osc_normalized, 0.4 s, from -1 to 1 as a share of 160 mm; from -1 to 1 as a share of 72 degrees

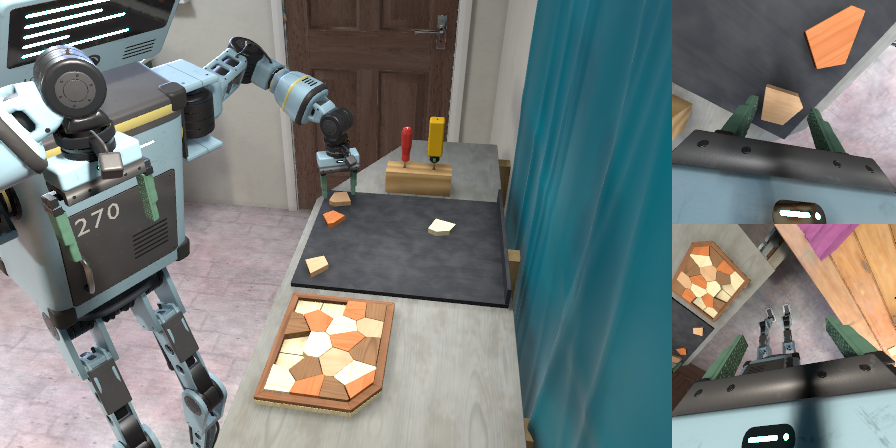R 399 -167 447, 0 0 -100, 0 -100 0, 110. L 142 616 51, 1 -1 -100, -64 -77 0, 70. Base. Camera 1050 -467 877, -54 63 -55, 77 63 -3

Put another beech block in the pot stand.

[0.000, 0.000, 0.000, 0.000, 0.000, 0.000, -1.00, -0.004, 0.000, -0.070, 0.010, 0.005, 0.008, -0.28, 0.000, 0.000, 0.000]
